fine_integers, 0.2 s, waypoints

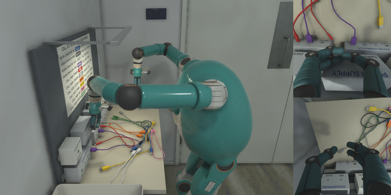R 361 -313 183, 4 0 -100, 0 100 0, 23, tips 0 -20 146, 12 19 146, -12 19 147. L 553 100 131, 11 0 -99, 0 100 0, 0, tips 0 6 128, 12 -4 130, -12 -4 130. Base. Camera 284 1058 682, 1 -93 -38, -100 -1 -1
36118,-31259,18305,-37,31058,-69,2259,0,-2027,14560,1151,1934,14612,-1152,1949,14665,55275,9969,13104,64,30331,4,0,0,560,12798,1151,-395,13014,-1152,-398,12983,0,0,0

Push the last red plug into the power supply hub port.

36161,-31298,18305,-36,31060,-66,2245,0,-2055,14569,1152,1945,14607,-1151,1941,14659,55776,9970,13104,73,30319,10,28,0,619,12834,1152,-462,13037,-1152,-392,12949,24,-2,-2
